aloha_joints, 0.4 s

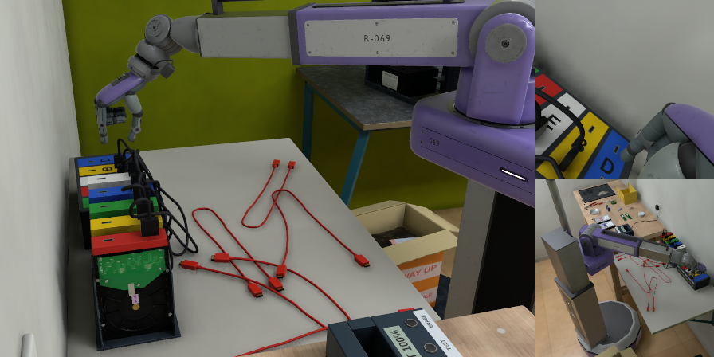R joints 61 83 177 33 -61 -56, 482 -579 128, 3 4 -100, 97 -26 2, 19, tips 15 20 122, 15 75 123, 7 35 83, -9 31 78, -18 31 69. Torso joints 705. Base. Camera 912 567 604, -52 -74 -43, -82 57 2
[1.068, 1.451, 0.177, 0.573, -1.056, -0.980, 0.21, 0.015, 0.020, 0.122, 0.015, 0.075, 0.123, 0.007, 0.035, 0.083, -0.009, 0.031, 0.078, -0.018, 0.031, 0.069, 0.705, 0.000, 0.000, 0.000]

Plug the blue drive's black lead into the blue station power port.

[1.070, 1.486, 0.176, 0.564, -1.088, -0.959, 0.21, 0.015, 0.021, 0.122, 0.015, 0.075, 0.123, 0.006, 0.036, 0.086, -0.009, 0.031, 0.078, -0.018, 0.032, 0.070, 0.705, 0.000, 0.000, 0.000]
